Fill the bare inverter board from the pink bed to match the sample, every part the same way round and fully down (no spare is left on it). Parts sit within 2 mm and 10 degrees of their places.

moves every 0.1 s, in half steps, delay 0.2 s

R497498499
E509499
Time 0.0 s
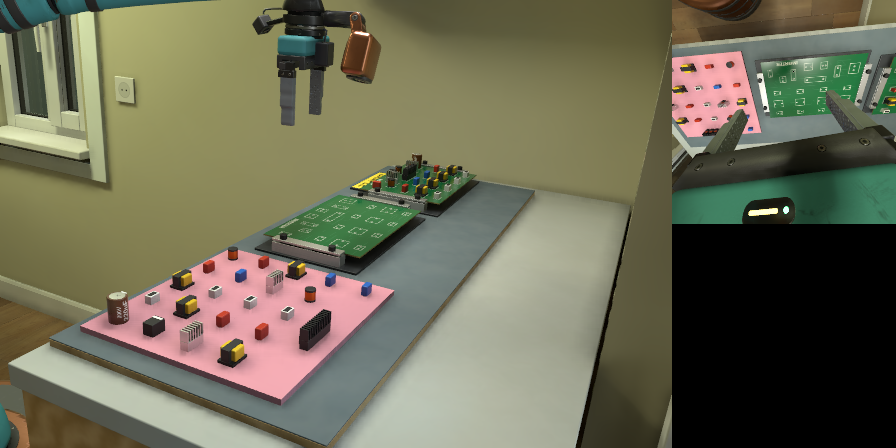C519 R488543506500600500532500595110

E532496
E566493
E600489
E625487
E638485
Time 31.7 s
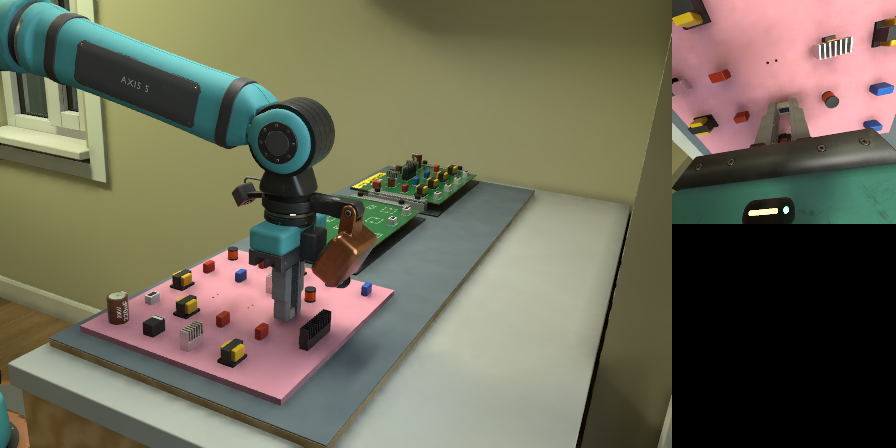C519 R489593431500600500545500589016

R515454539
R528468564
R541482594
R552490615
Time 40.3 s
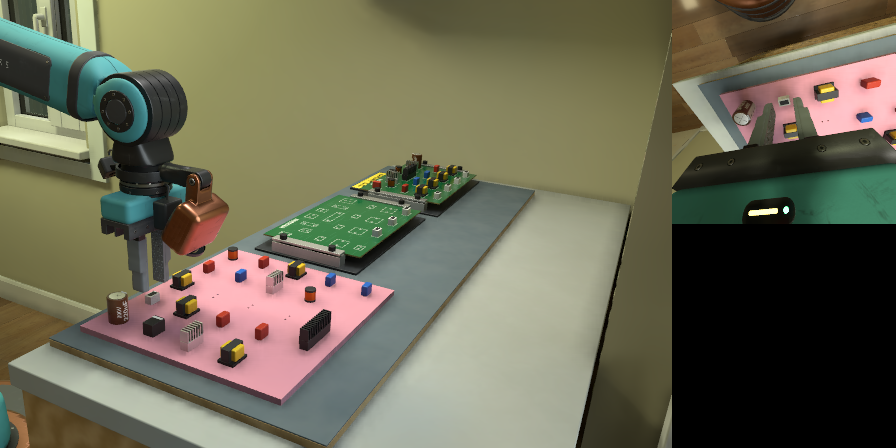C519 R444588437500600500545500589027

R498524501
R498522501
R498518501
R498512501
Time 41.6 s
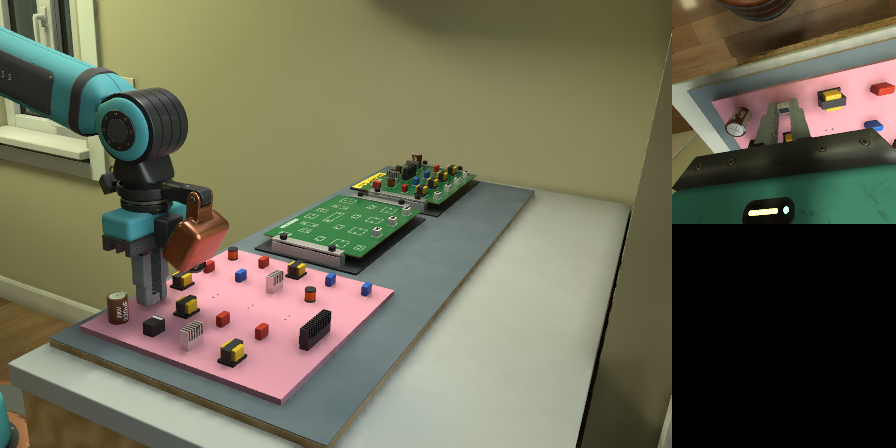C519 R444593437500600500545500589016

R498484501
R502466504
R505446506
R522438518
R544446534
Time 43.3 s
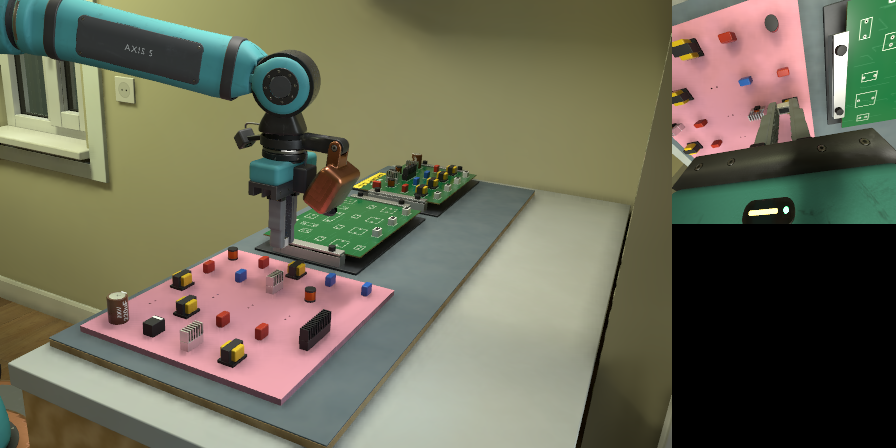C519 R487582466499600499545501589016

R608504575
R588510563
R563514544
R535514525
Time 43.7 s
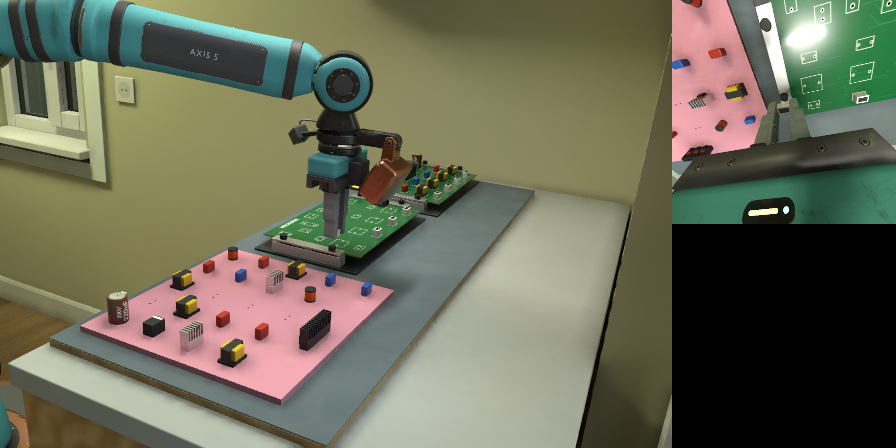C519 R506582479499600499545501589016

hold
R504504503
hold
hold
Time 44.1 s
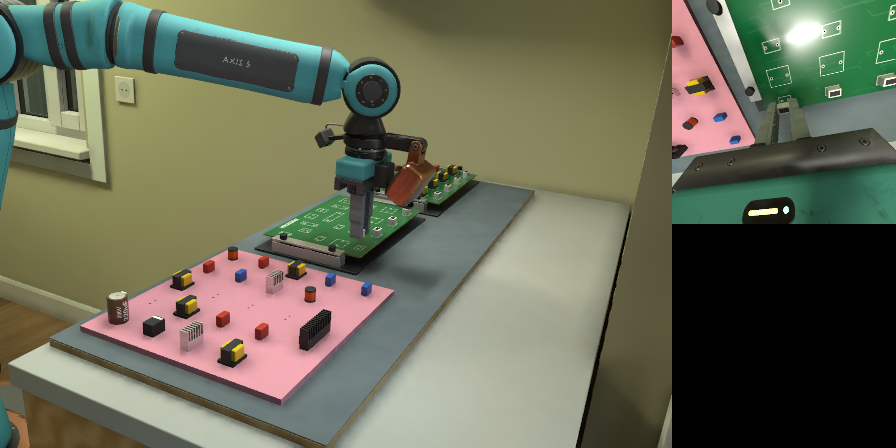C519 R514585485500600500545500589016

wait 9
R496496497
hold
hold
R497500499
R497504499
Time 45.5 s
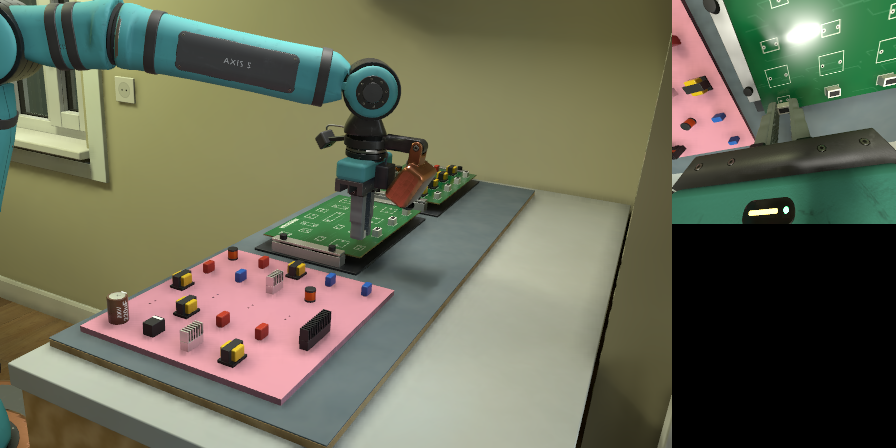C519 R514585485500600500545500589016

R497508499
R497510499
R497510499
R497508499
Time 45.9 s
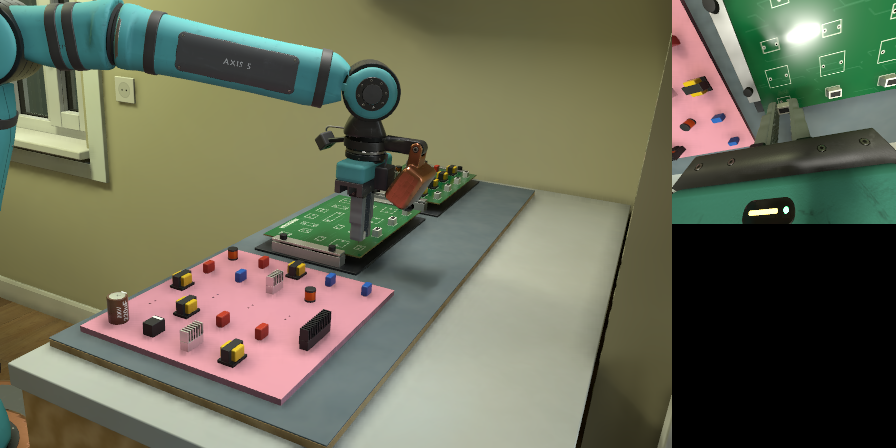C519 R514586485500600500545500589016

R497506499
R497506499
R497506499
R499508498
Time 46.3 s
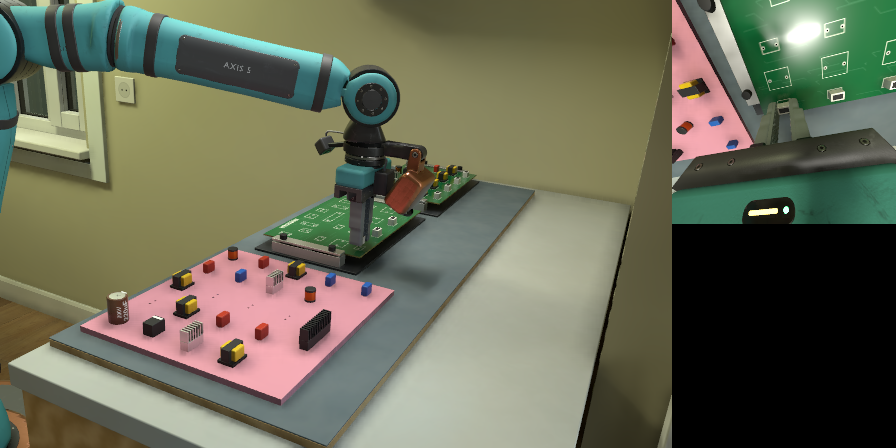C519 R514588485500600500545500589016

R499506498
hold
hold
hold
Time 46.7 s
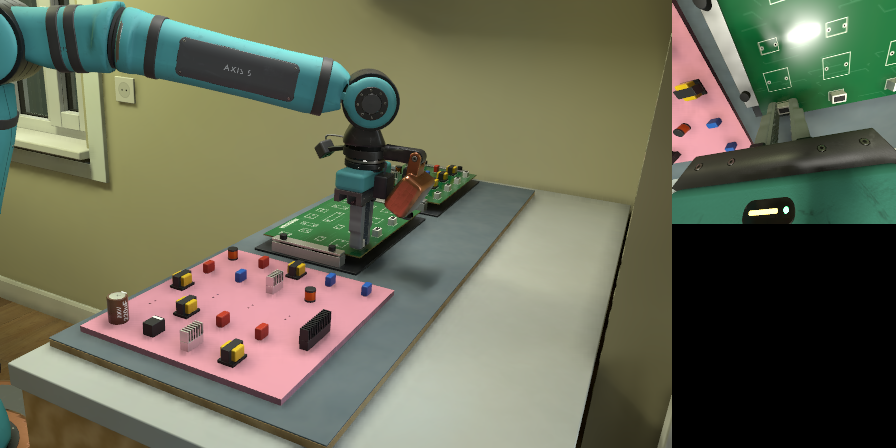C519 R514589485500600500545500589016

R497498499500500500512
hold
hold
hold
R497494499
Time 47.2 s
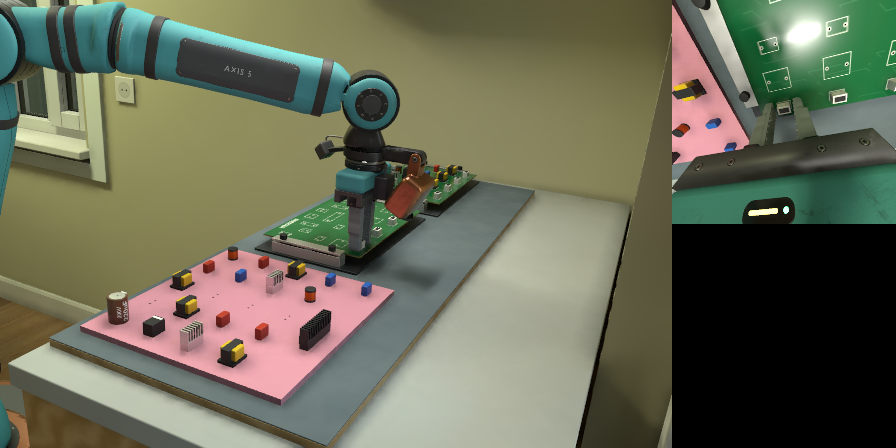C519 R514589485500600500545500589028

R497486499
R495476498
R494468496
R480468492
R458476483
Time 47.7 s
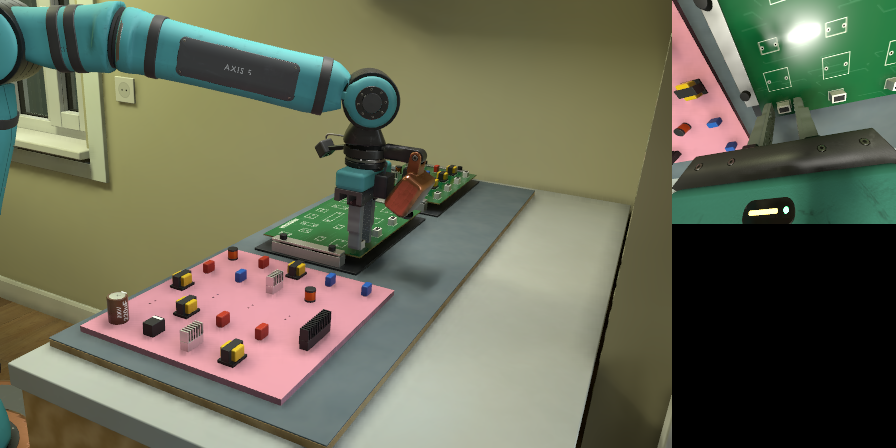C519 R514588485500600500545500589028

R427486472
R400492461
R379496452
R367498446
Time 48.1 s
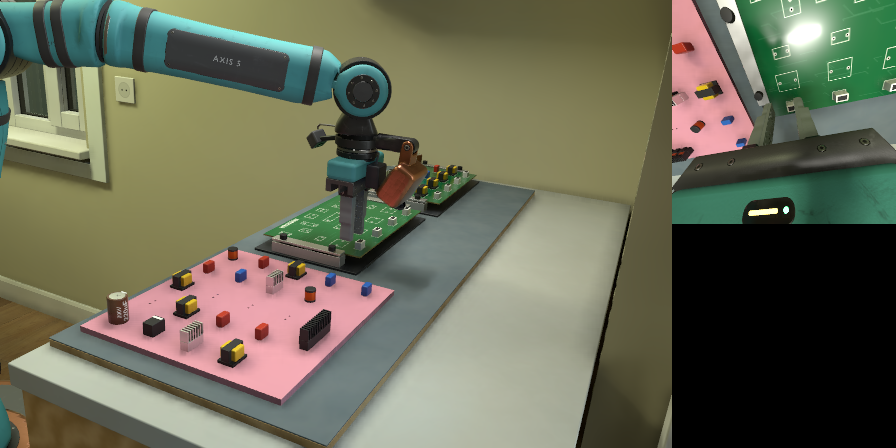C519 R509584483500600500545500589028

R370502447
R380508454
R404512461
R433512474
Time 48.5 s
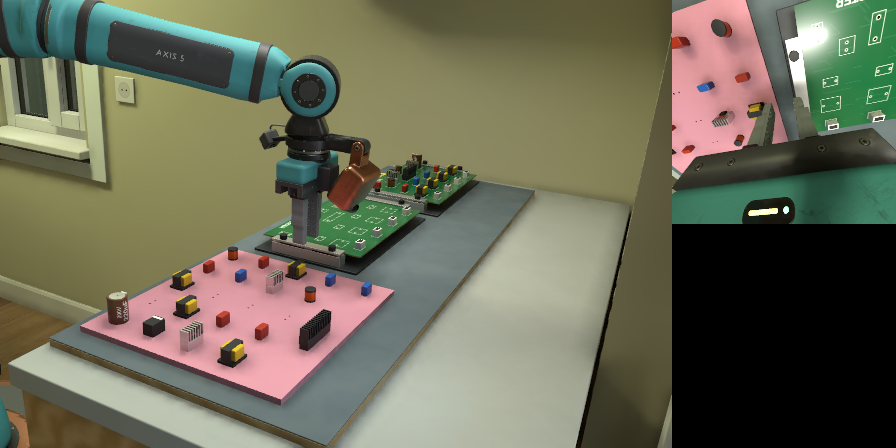C519 R490584476500600500545500589028

R461508484
hold
hold
hold
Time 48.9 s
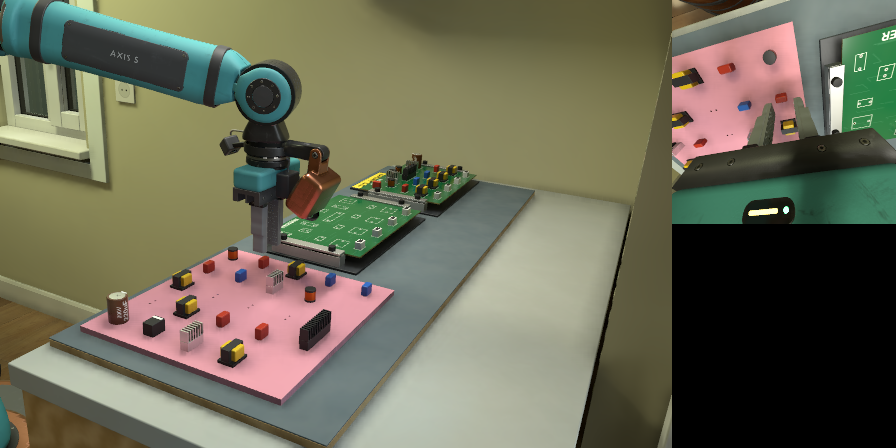C519 R478586471500600500545500589028

hold
R498504501
R496512500
R496522500
R497528499
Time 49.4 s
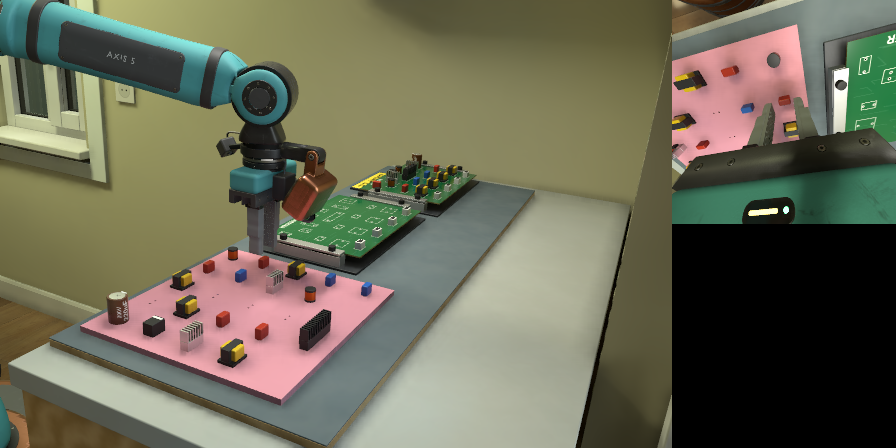C519 R477587470500600500545500589028

R498526501
R498522501
R498514501
hold
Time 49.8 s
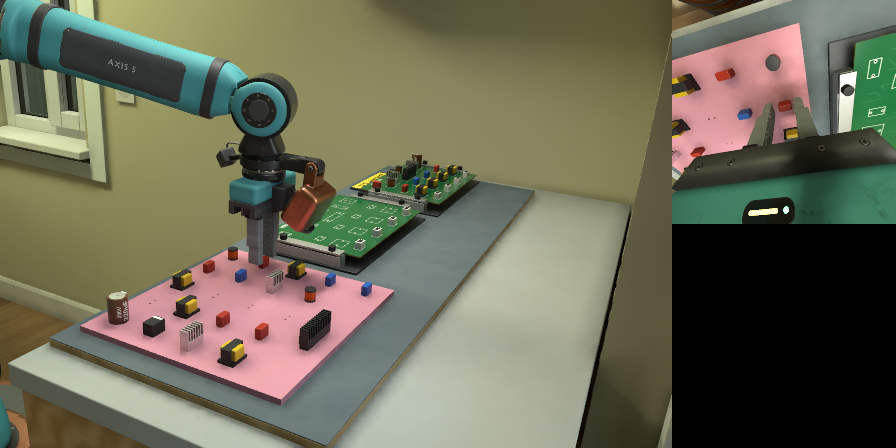C519 R477591470500600500545500589028

hold
hold
hold
R497498499500500500472
hold
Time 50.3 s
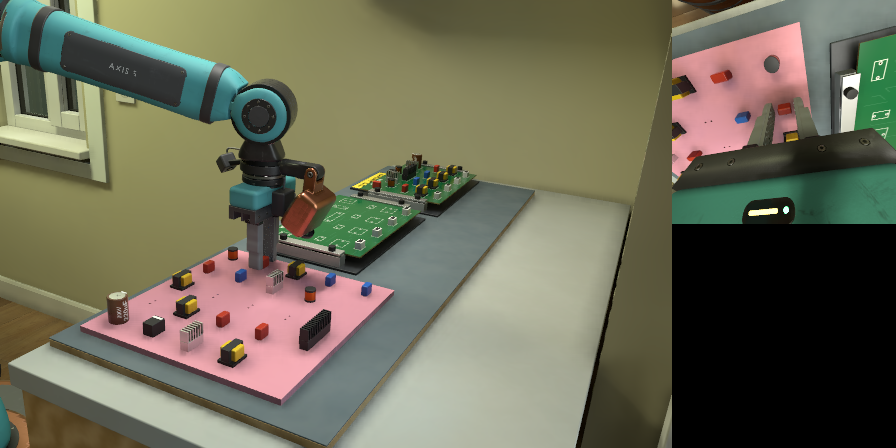C519 R477593471500600500545500589028

hold
hold
R498492501
R498482501
R500464504
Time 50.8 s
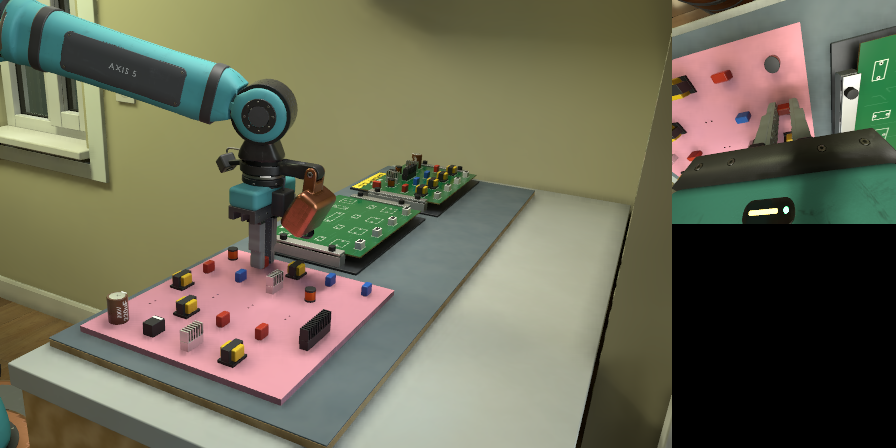C519 R477593470500600500545500589017

R505442509
R516436528
R532446553
R551464582
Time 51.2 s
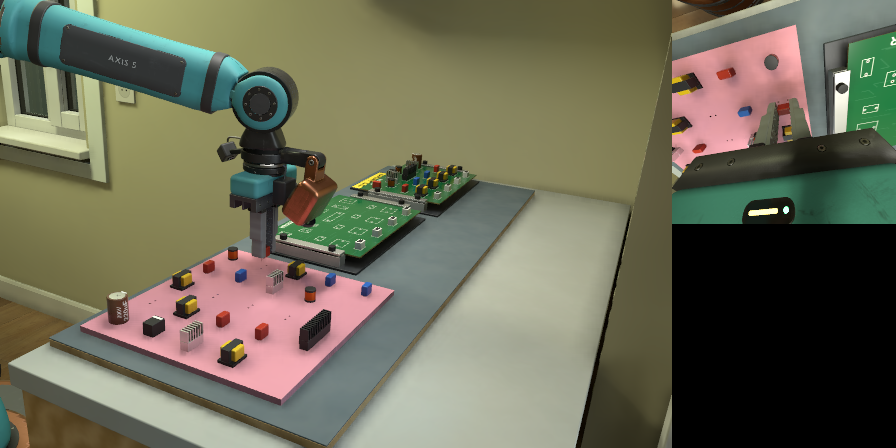C519 R477586472500600500545500589017

R567482605
R577492620
R579496628
R581498632
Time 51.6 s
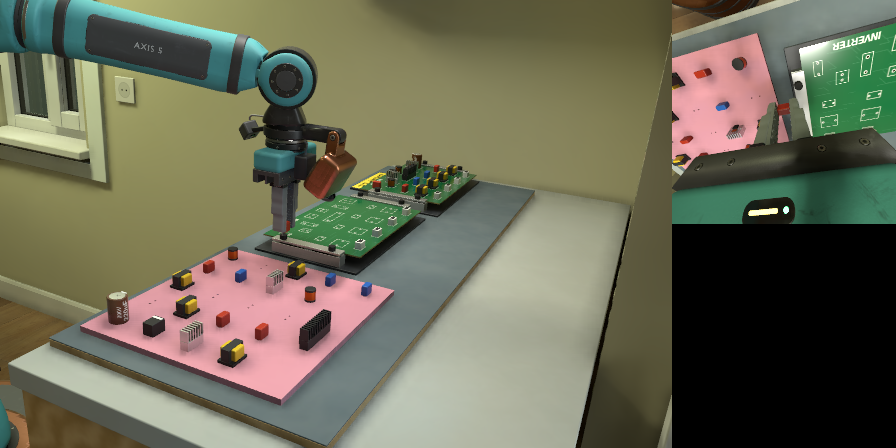C519 R485582484500600499545501589017

R581498632
R581498632
R582498631
R582498631
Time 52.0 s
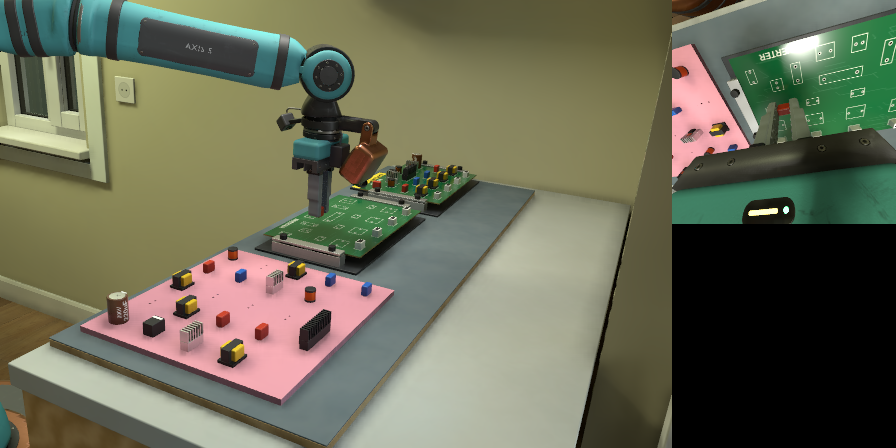C519 R498582504499600499545501589017

R581498629
R577502625
R570508615
R556512593
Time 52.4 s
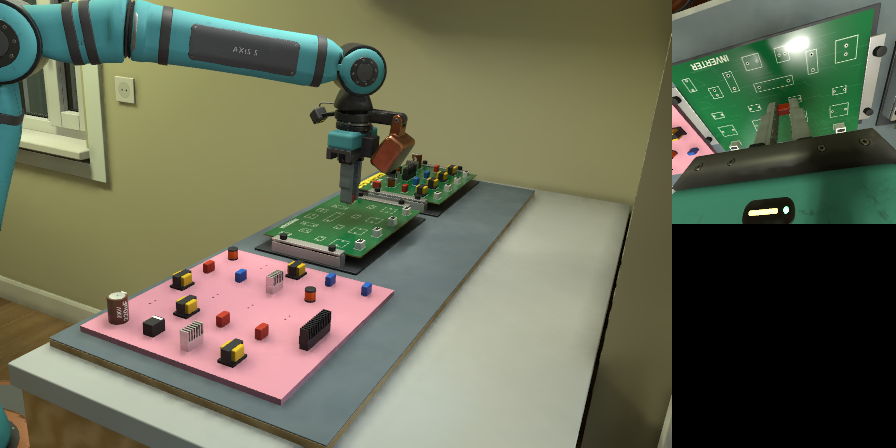C519 R513582527499600499545501589017

R537512564
R521508537
hold
hold
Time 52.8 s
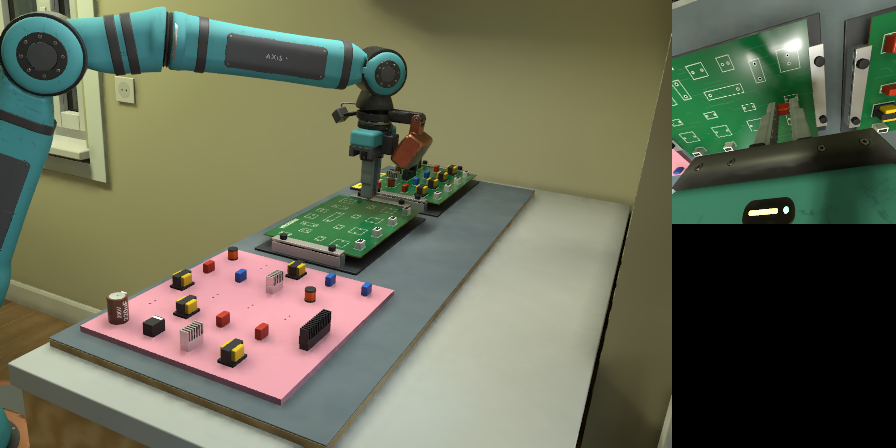C519 R520584539499600499545501589017

hold
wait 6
R497500499
R497504499
R497508499
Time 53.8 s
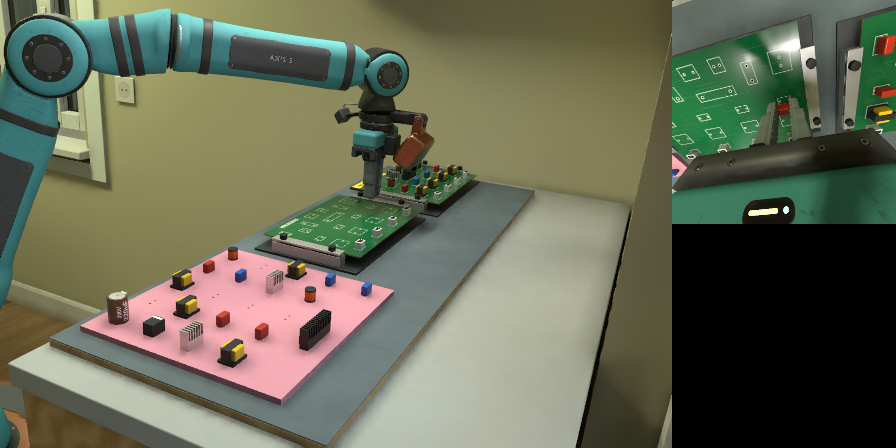C519 R521584540500600500545500589017

R497510499
R499510498
R499508498
R499506498
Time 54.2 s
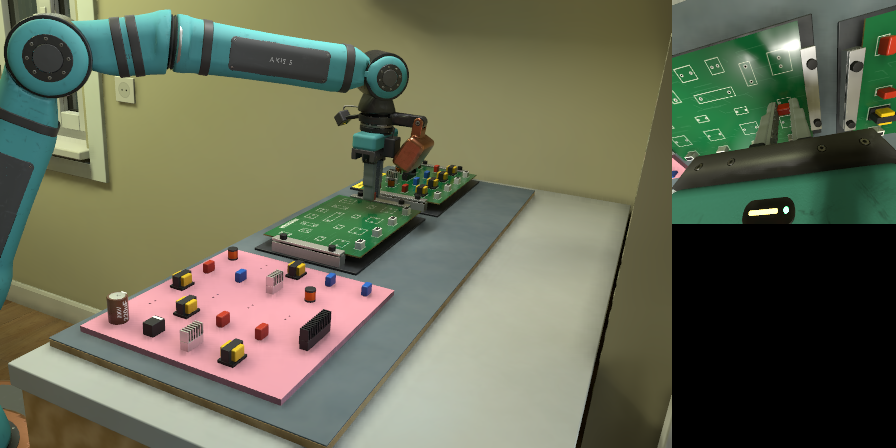C519 R521586540500600500545500589017

R497506499
R497506499
R497508499
R497506499
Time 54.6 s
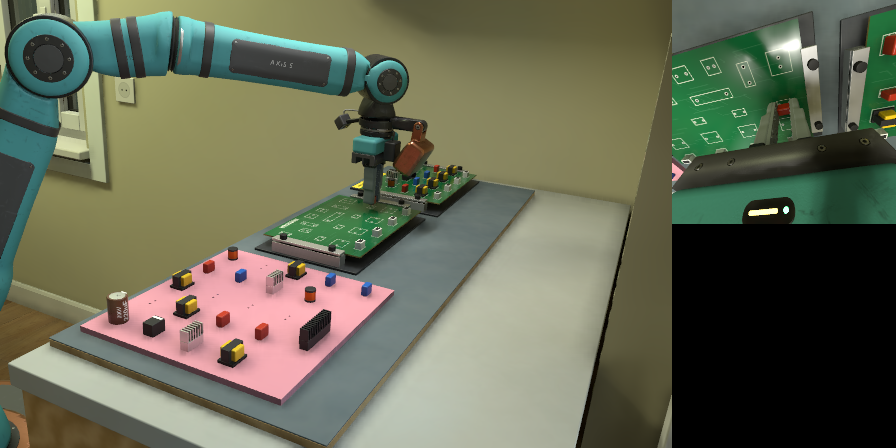C519 R521588540500600500545500589017

hold
hold
hold
R497498499500500500511
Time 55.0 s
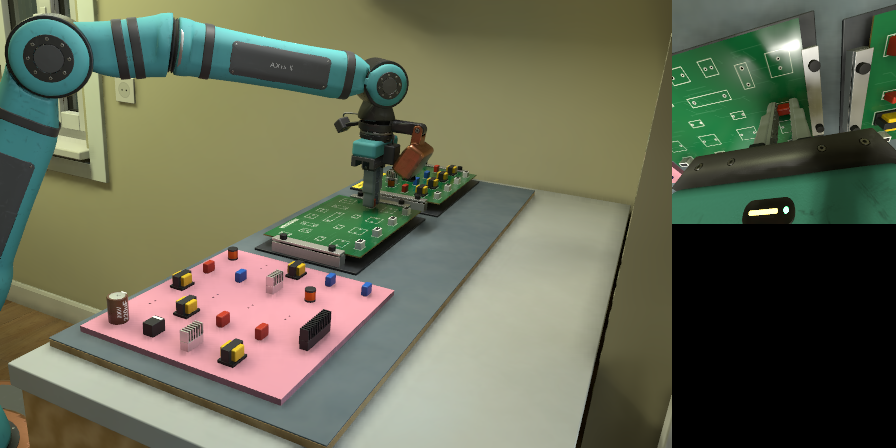C519 R521589540500600500545500589017

hold
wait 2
R497492499
R497486499
R497474499
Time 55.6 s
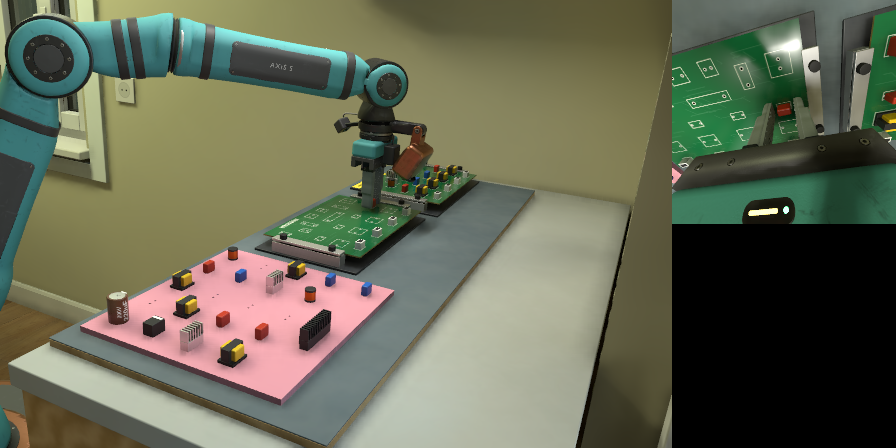C519 R521589541500600500545500589028

R498464496
R495464485
R490474467
R484486438
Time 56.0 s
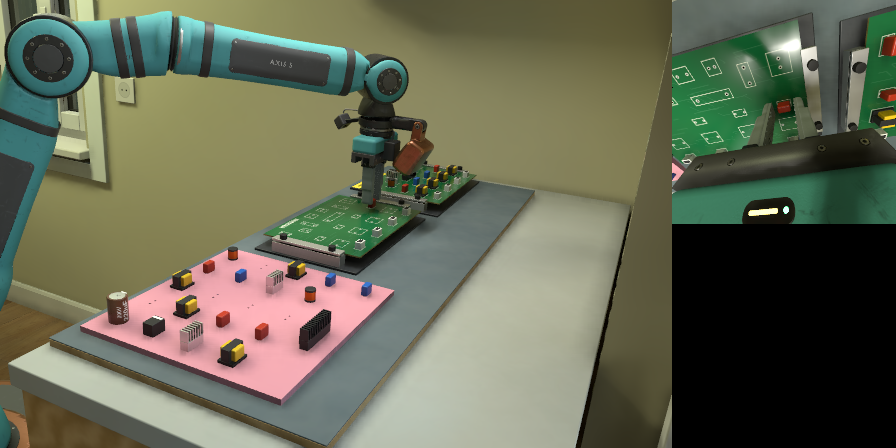C519 R521586541500600500545500589028

R477492406
R470494380
R467494364
R466496358
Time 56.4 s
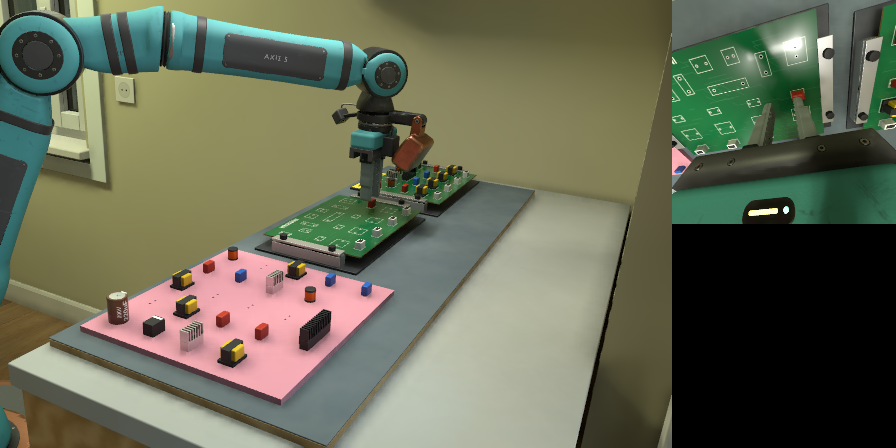C519 R519584531500600500545500589028

R464498354
R466498354
R465496352
R466496354
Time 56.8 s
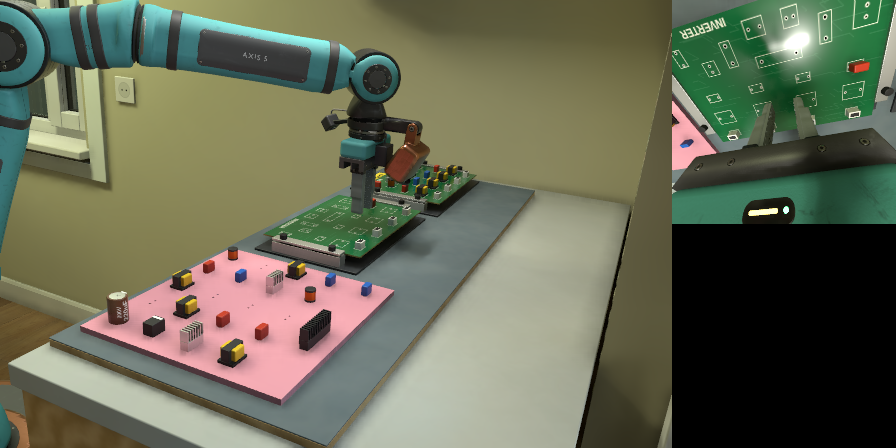C519 R515583511500600500545500589028

R464496354
R464498354
R464498354
R465504361
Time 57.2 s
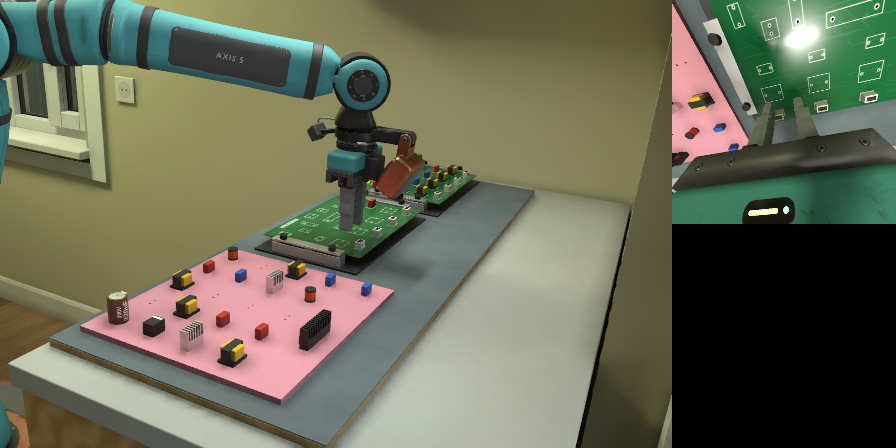C519 R510583489500600501545500589028

R469512372
R475516398
R482516429
R489510461
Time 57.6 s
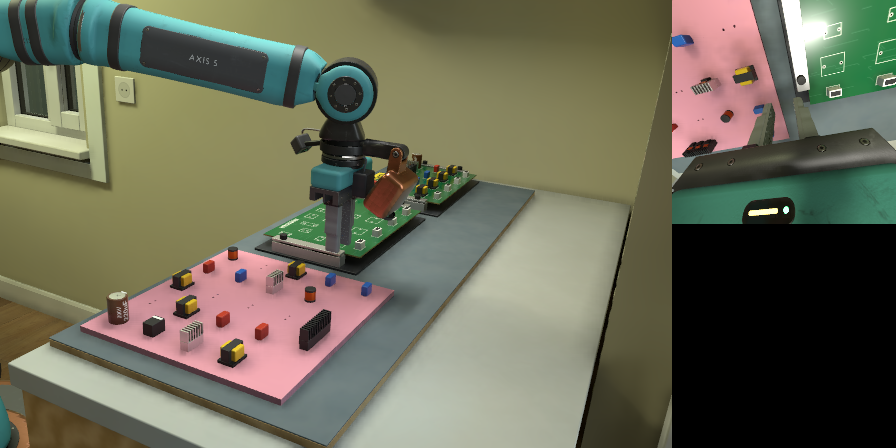C519 R505584467500600501545500589028

R494504480
hold
hold
hold
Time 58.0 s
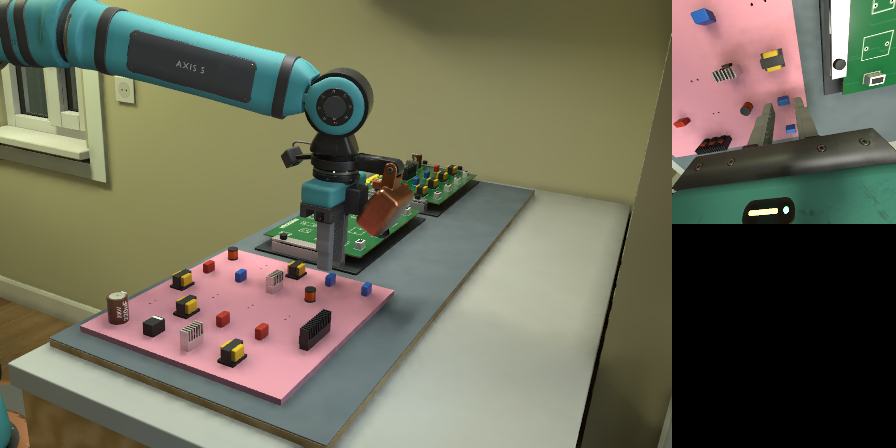C519 R503587457500600500545500589028

R497506499
R497514499
R497522499
R498526501
R498526501
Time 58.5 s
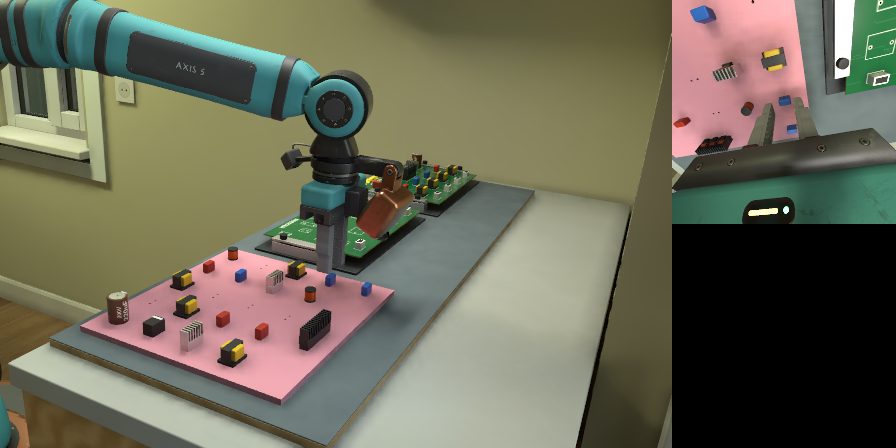C519 R503588457500600500545500589028

R498522501
hold
R497506499
hold
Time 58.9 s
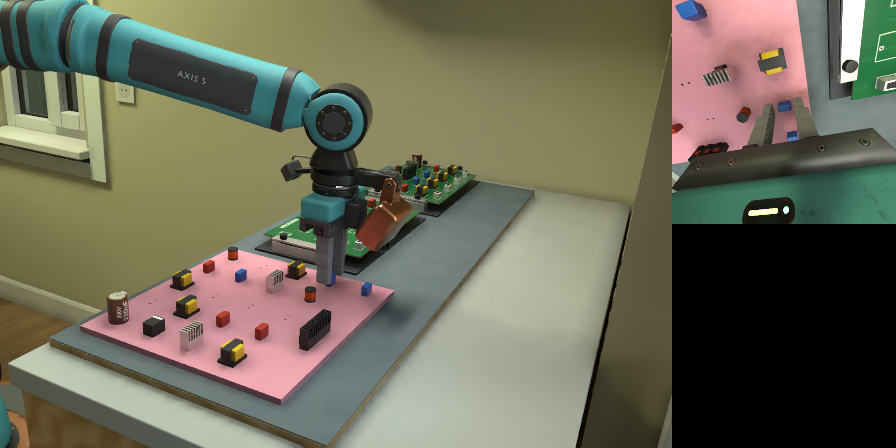C519 R503592457500600500545500589028

hold
hold
R498498501500500500472
hold
